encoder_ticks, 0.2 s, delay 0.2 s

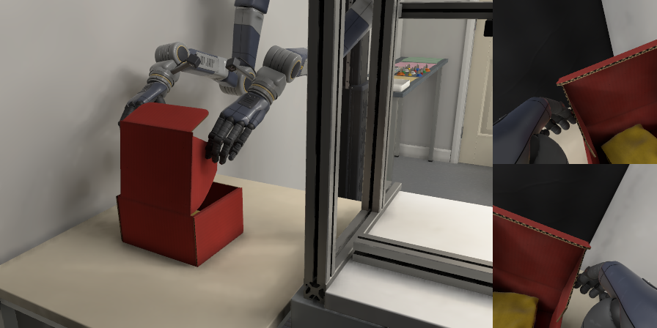R joints 12 22 -8 86 15 -57 8, 614 -202 218, 24 27 -93, 96 -16 21, 74, tips 15 2 124, 20 92 126, 4 92 125, -13 92 121, -27 92 108. L joints -59 44 67 77 -21 -47 -2, 622 0 217, 22 -28 -93, -98 -9 -20, 76, tips 15 -1 124, 21 -92 125, 4 -92 125, -12 -92 122, -27 -90 109. Torso joints 742. Base. Camera 1452 559 549, -81 -49 -34, -51 86 -3
2189,2295,1957,3027,2214,1400,2141,74,15,2,124,20,92,126,4,92,125,-13,92,121,-27,92,108,1374,2544,2807,2920,1812,1514,2025,76,15,-1,124,21,-92,125,4,-92,125,-12,-92,122,-27,-90,109,742,0,0,2048

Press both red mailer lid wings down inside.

2190,2278,1957,3032,2231,1412,2131,74,15,3,124,21,90,126,4,91,125,-13,91,121,-27,93,108,1363,2532,2811,2926,1831,1516,2023,75,15,-1,124,21,-92,125,4,-92,125,-12,-92,122,-28,-94,107,742,0,0,2048
